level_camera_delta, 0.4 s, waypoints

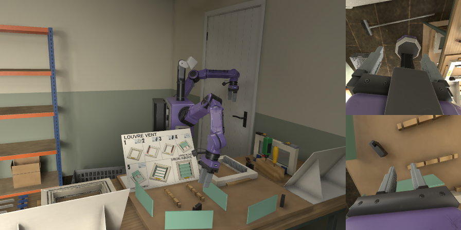R 163 577 1138, -25 96 -10, -37 0 93, 36. L 508 337 2184, 0 100 0, 14 0 -99, 94. Base. Camera 708, 1 22 98, 100 -3 0

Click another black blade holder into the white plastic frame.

R468532414493438508500 L500501501500500500500 B500500501
